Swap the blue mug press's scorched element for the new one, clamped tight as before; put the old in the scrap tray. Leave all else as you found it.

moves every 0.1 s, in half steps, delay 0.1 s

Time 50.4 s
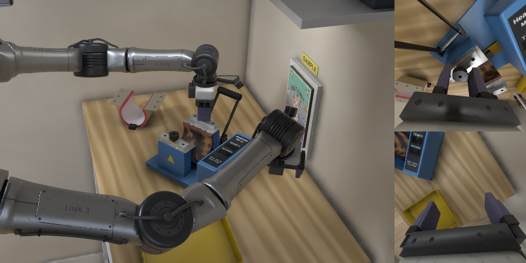C534 R550698501509588547598500481094e485671426 L510719592500600500486500401037e428675596

L500498500500612500500
L500500500500612500500
L500502500500612500500
L500500500500612500500
L500498500500612500500
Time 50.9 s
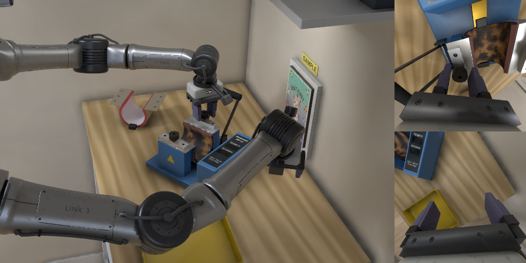C534 R549697501509588547598500481094e485671426 L510719592500600500406500466037e428672598

L501500502500608500463
L500500500500574500500
hold
L500500500500504500500
hold
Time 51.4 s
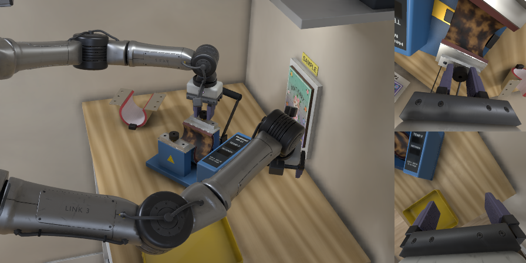C534 R550697501509588547598500481094e485671426 L510719592500600500408500540029e428669599

hold
L500500500500498500500
L500500500500462500500
L500500500500416500500
L500500500500394500500e500516493
L500500500500388500500
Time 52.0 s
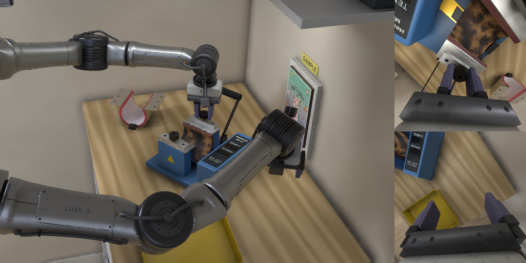C534 R550697501509588547598500481094e485671426 L510719592500600500400500510028e428670598

L500500500500386500500
L498500501500388500500
L498500501500388500500
L500500500500388500500
L500500500500386500500
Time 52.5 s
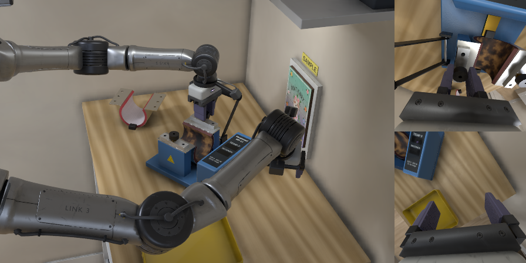C534 R550697501509588547598500481094e485671426 L510718592500600500443500418028e428673597

L500500500500388500500
L498500501500388500500
L498500501500388500500e497520492
L499500498500388500500
L499500498500388500500
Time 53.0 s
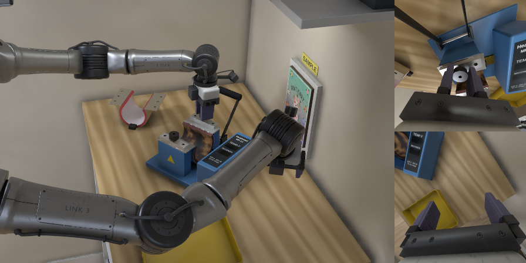C534 R550697501509588547598500481094e485671426 L510718592500600500545500411028e428677595

L499500498500388500500
L499500498500388500500
L499500498500388500500
L499500498500388500500
L499500498500386500500
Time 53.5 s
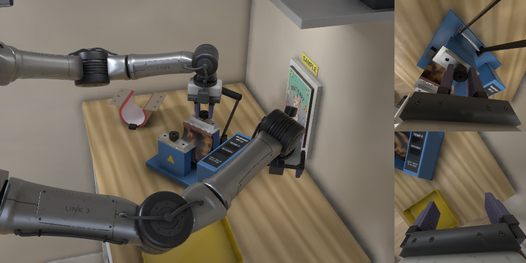C534 R550697501509588547598500481094e485671426 L510718592500600500600500497028e428681593

L500500500500388500500e503520482
L500500500500388500500
L500500500500390500500
L500494500500426500500
L500488500500472500500
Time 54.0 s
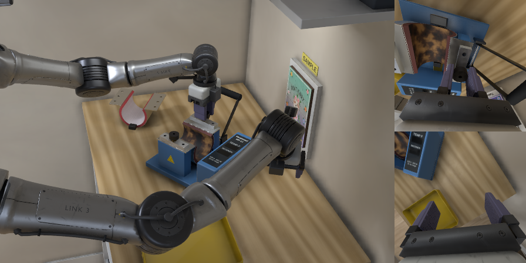C534 R550698501509588547598500481094e485671426 L510718592500600500551500586028e429686589

L502488499
L500494500500500500500
hold
hold
L497484499500504500500
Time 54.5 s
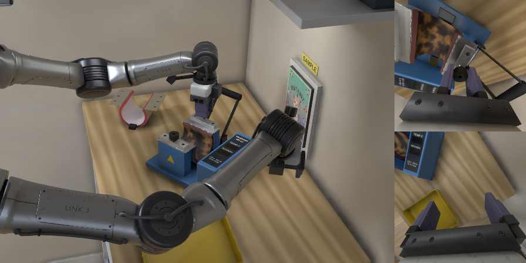C534 R549698501509588547598500481094e485671426 L510716592500600500540500592028e429686589

L492470498500510500500
L471476495500534500500
L445492492501560502500
L429508489501578502500e433500559
L423518487500588500500e424482570
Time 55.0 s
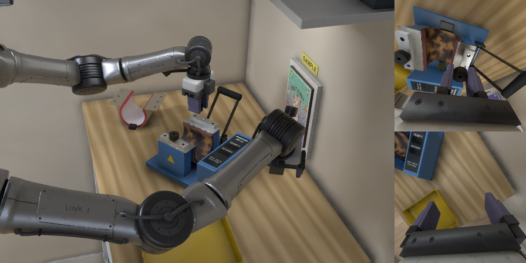C534 R550697501509588547598500481094e485671426 L503712591500600500562499578028e424686594

L420524490498592501500e423486561
L419526488498592501500
L418524486498592501500
L418522486500592500500
L419522488500592500500
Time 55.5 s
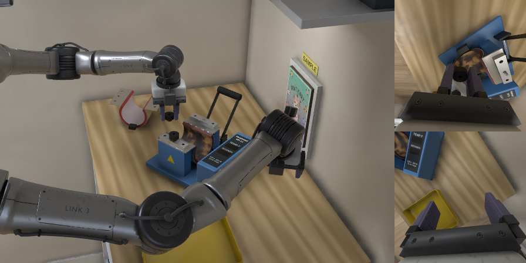C534 R549698501509588547598500481094e485671426 L481718587501600500600499504028e403683609

L420524487499592503500
L420526487501590502500
L423528487500586500500
L434538490498574501500
L451554493498558501500
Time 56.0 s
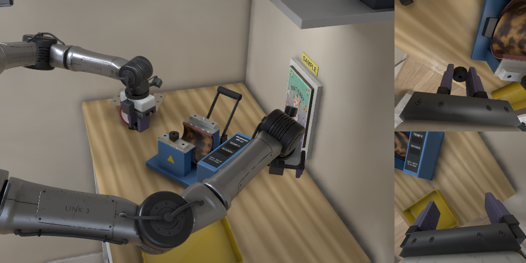C534 R550697501509588547598500481094e485671426 L459724583501600501568500427028e385678617

L471576495500536500500
L485594498500518500500
L494584499
L500562500
L500542500
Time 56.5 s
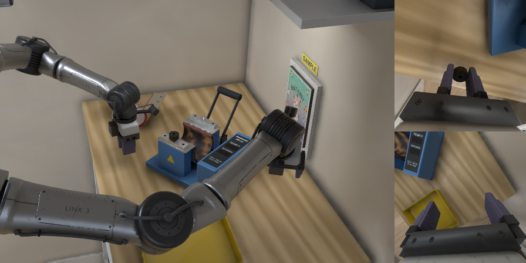C534 R549698501509588547598500481094e485671426 L451745582500600500542500409028e379682616

L500526500502500499518
L500512500
hold
hold
hold
hold
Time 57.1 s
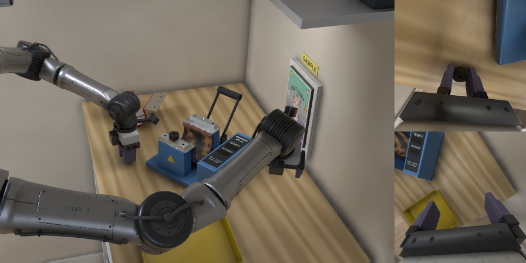C534 R550697501509588547598500481094e485671426 L451751582500600500542500409028e379685614

hold
hold
hold
hold
L500500500
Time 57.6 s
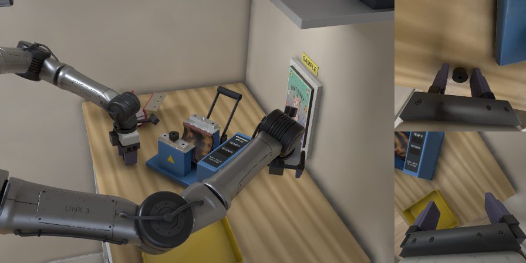C534 R550698501509588547598500481094e485671426 L451752582500600500542500409046e379685614

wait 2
L500480500
L500458500
L501428502
L502406499498504501500
L506408498498516501500
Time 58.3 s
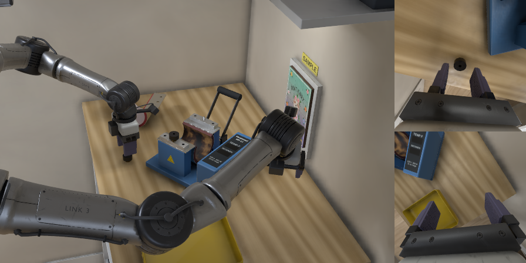C534 R549697501509588547598500481094e485671426 L451743582501600501542500409046e379682616

L511426495500530500500
L518440491500548500500
L525454487500564500500
L529468486500578500500
L531478485500584500500
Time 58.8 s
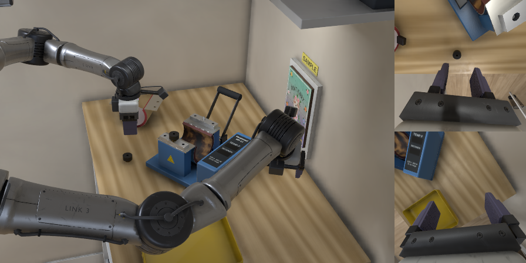C534 R550697501509588547598500481094e485671426 L456722580501600500500500400046e383675618

L531482485500586500500
L532484484500588500500
L532484484500588500500
L531484485500588500500
L531484485500588500500
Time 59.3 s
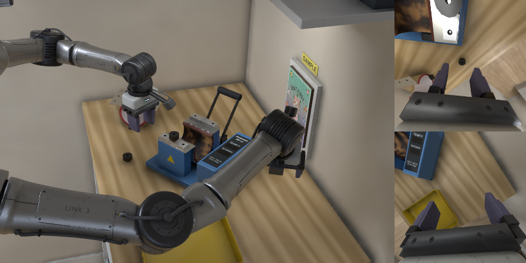C534 R550697501509588547598500481094e485671426 L465717576500600500426500433046e393675616

L531484485500588500500
L531484485500588500500
L531484485500588500500
L532482484500588500500
L532482484500588500500
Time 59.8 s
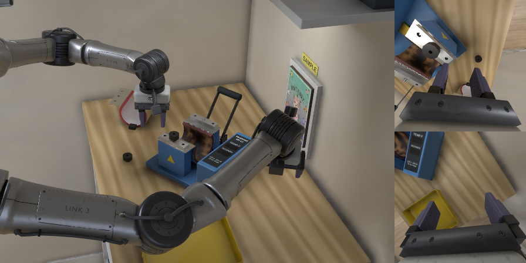C534 R550698501509588547598500481094e485671426 L473713572500600500400500503046e402674613

L531484485500588500500
L531484485500588500500
L531484485500588500500
L532482484500588500500
L531484485500586500500
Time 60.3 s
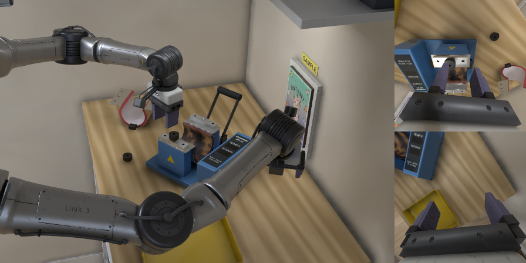C534 R550697501509588547598500481094e485671426 L482708567499600500442500581046e412671610

L529490486499580498500
L518506491500554500500
L508518495500526500500
L502516499500510500500
hold
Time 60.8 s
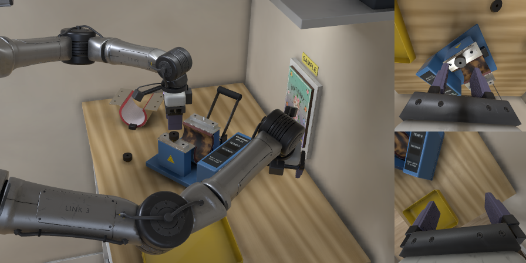C534 R550698501509588547598500481094e485671426 L488708565499600500489500599046e418669606

hold
hold
L500512500
L500524500
L499536498499500498500
L499542498
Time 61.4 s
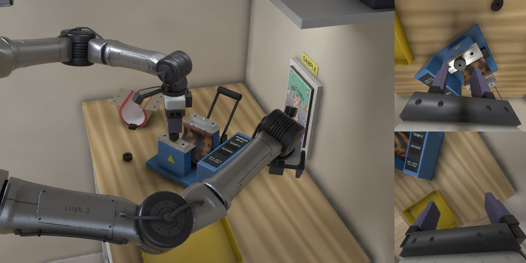C534 R550697501509588547598500481094e485671426 L488710565499600500490500599046e418670606

L500538500
L500526500502500499460
L500514500502502499460
L500506500500502500460
L500500500500500500460
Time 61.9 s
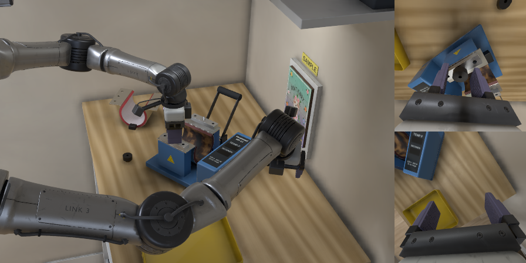C534 R550697501509588547598500481094e485671426 L488720565500600500490500600042e417674606

L500500500500500500467
hold
L500498500500492500500
L500498500500450500500
L500498500500408500500
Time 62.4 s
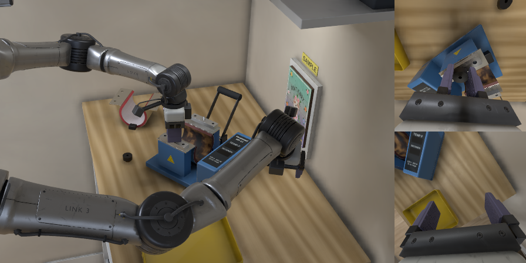C534 R550697501509588547598500481094e485671426 L488720565500600500488500599028e417674606

L500498500500390500500
L500498500500386500500
L500498500500384500500
L500498500500384500500
L500498500500384500500e496524490
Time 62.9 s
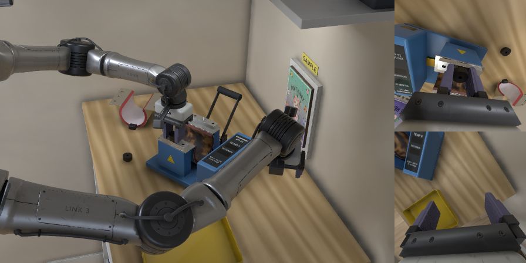C534 R549697501509588547598500481094e485671426 L488720565500600500411500545028e416678604

L500498500500386500500
L500498500500386500500
L500498500500386500500
L500498500500386500500
L500498500500386500500
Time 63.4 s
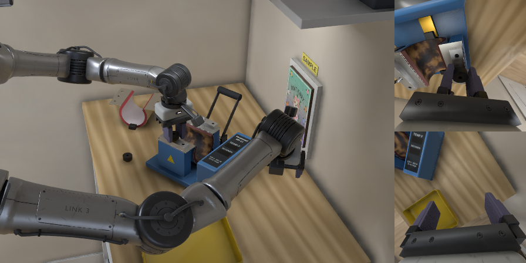C534 R549697501509588547598500481094e485671426 L488720565500600500419500441028e415683602

L500498500500386500500
L500498500500386500500e498528482
L500498500500386500500e499514491
L500498500500386500500
L500498500500386500500e501504497
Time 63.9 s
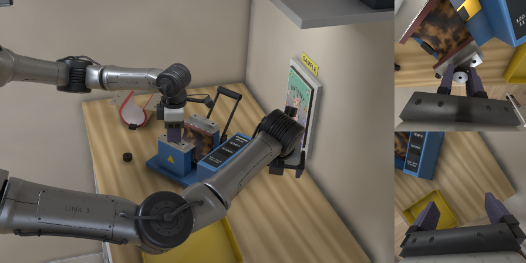C534 R550697501509588547598500481094e485671426 L488720565500600500515500401028e415689599

L500498500500384500500e501498502
L500498500500384500500
L500498500500386500500e500500500
L500498500500386500500
L500498500500386500500e501502497
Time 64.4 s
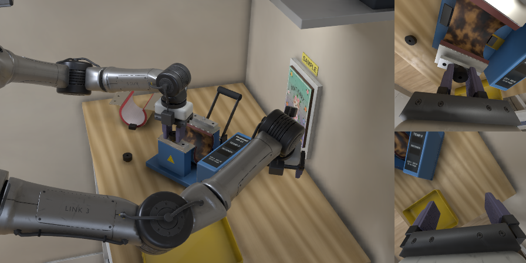C534 R549697501509588547598500481094e485671426 L488720565500600500595500468028e415690598

L500498500500386500500e500500500
L500498500500394500500
L500498500500434500500
L500498500500476500500
hold
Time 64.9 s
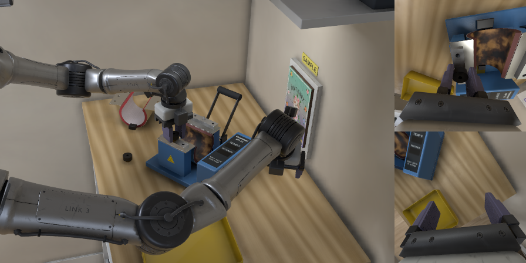C534 R549698501509588547598500481094e485671426 L488720565500600500582500557028e415692597

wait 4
L500496500
hold
hold
L500496500500500500510
L500496500500500500509
hold
hold
hold
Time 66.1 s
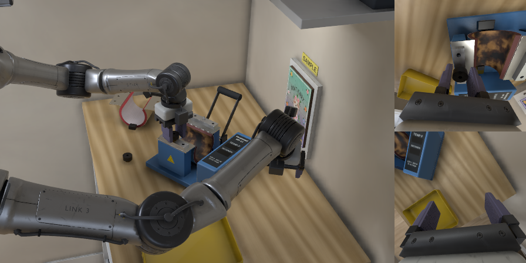C534 R549697501509588547598500481094e485671426 L488719565500600500581500558037e415692597

hold
L500502500500526500500
L500500500500572500500e503468519
L500500500500604500500e504454528
L499500503500612500500
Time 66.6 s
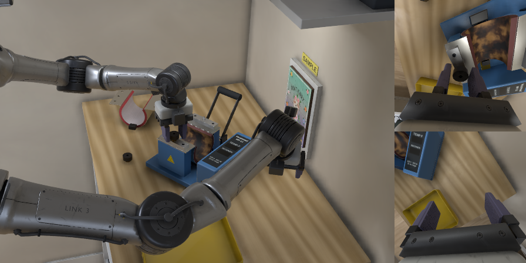C534 R549697501509588547598500481094e485671426 L488719565500600500597500526037e415689598

L500500500500614500500
L499500498500614500500
L500498500500614500500
L501500502500616500500
L500500500500614500500
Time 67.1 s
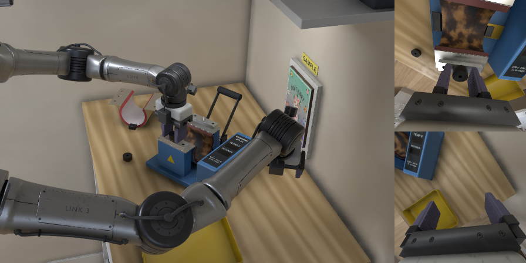C534 R550697501509588547598500481094e485671426 L488719565500600500568500426037e416681603

L500500500500614500500
L500498500500614500500
L500500500500614500500
L500500500500616500500
L500500500500614500500
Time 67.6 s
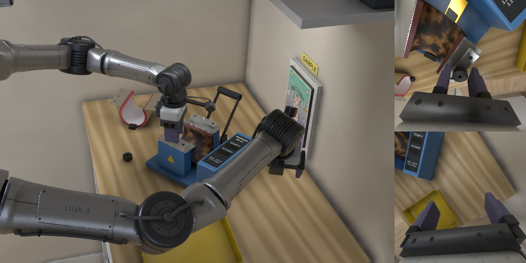C534 R550697501509588547598500481094e485671426 L488719565500600500466500406037e416676605

L500498500500614500500
L500500500500614500500
L500500500500614500500
L500500500500614500500
L500500500500614500500
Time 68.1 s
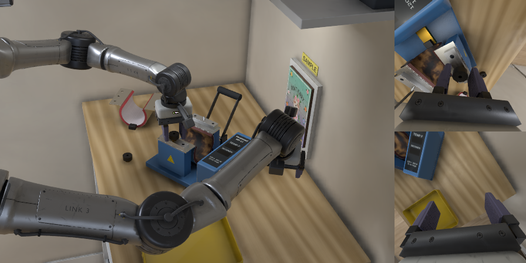C534 R550697501509588547598500481094e485671426 L488719565500600500401500487037e417672606

L500500500500614500500
L500500500501616502500
L500498500500616500500
L500500500500614500500
L500500500500614500500
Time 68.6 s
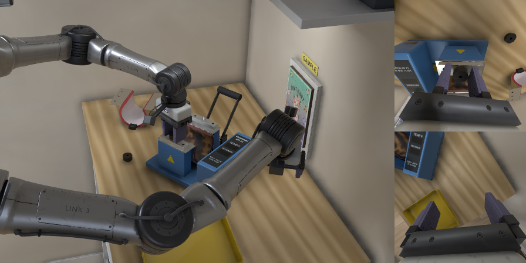C534 R550697501509588547598500481094e485671426 L488719565501600500443500582037e418668607

L500500500500588500463
L501500502500542500500
L500500500
hold
hold
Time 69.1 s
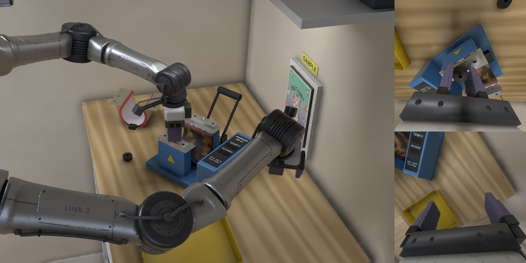C534 R550697501509588547598500481094e485671426 L488719565501600500490500600029e418667607

hold
L500500500500474500500
L500500500500428500500
L500500500500396500500
L500500500500386500500
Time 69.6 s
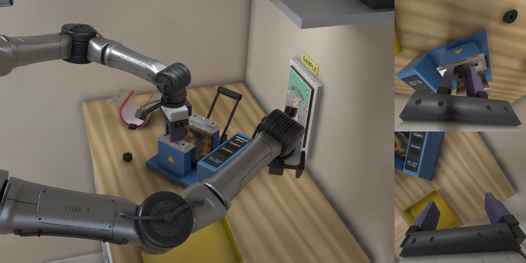C534 R550697501509588547598500481094e485671426 L488719565501600500456500590028e418667607

L500500500500384500500
L500500500500386500500
L500500500500386500500
L500500500500386500500
L500500500500386500500
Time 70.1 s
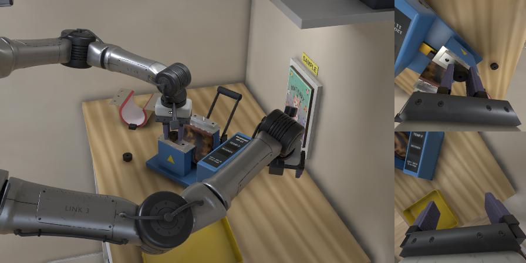C534 R550697501509588547598500481094e485671426 L488719565500600500401500513028e417671606

L500500500500384500500
L500500500500384500500
L500500500500386500500
L500500500500386500500
L500500500500386500500
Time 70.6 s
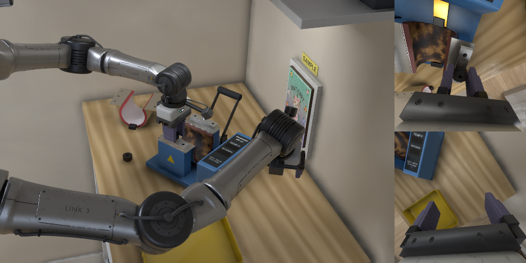C534 R549698501509588547598500481094e485671426 L488719565500600500452500412028e417675605

L500500500500386500500
L500498500500386500500
L500498500500384500500
L500498500500386500500
L500498500500386500500
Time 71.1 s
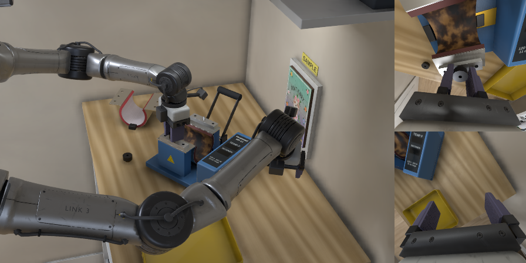C534 R550697501509588547598500481094e485671426 L488719565499600500555500417028e416680603

L500498500500384500500
L500498500500386500500
L500498500500386500500
L500498500500386500500
L500498500500384500500
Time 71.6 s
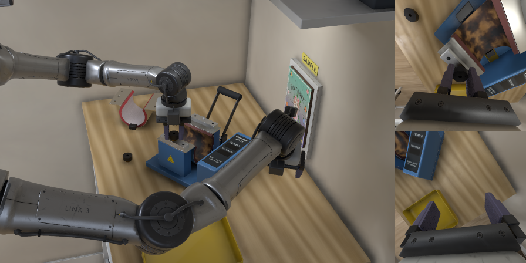C534 R550697501509588547598500481094e485671426 L488719565500600499599500511028e415686601

L500498500500412500500
L500498500500458500500
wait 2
L500498500500500500510
L500498500500500500509
hold
